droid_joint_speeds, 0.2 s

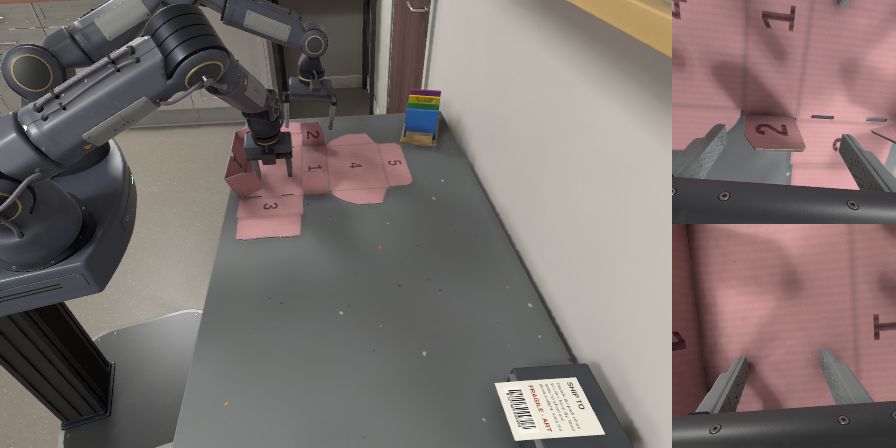R joints -13 72 20 80 -47 37 -17, 499 102 17, 6 24 -97, 97 -24 0, 70. L joints 3 67 4 49 -26 73 -93, 628 218 75, -12 3 -99, -97 23 12, 110. Torso joints 576. Base. Camera 397 -809 629, 21 72 -66, 95 -30 -3

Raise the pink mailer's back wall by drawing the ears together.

[0.00, 0.00, 0.00, 0.00, 0.00, 0.00, 0.00, 0.37, 0.04, 0.05, -0.01, 0.11, -0.03, -0.20, 0.00, 0.00, 0.000, 0.000, 0.000, 0.00]
